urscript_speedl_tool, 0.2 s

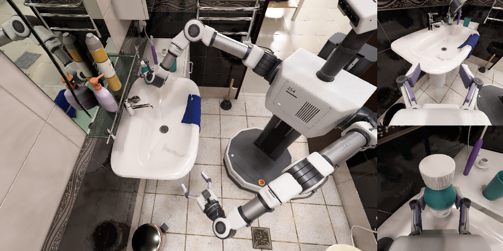R -283 825 889, -46 45 77, 86 -1 51, 56. L 6 798 203, -50 26 83, 86 0 52, 86. Camera 904, -1 86 51, 100 2 0

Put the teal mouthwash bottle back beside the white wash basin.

speedl(in_tool([-0.009, -0.017, 0.012, 0.00, 0.00, 0.00]), a=5) # right
rq_move(132) # right
speedl(in_tool([0.001, 0.001, 0.003, 0.00, 0.00, 0.00]), a=5) # left
rq_move(27) # left
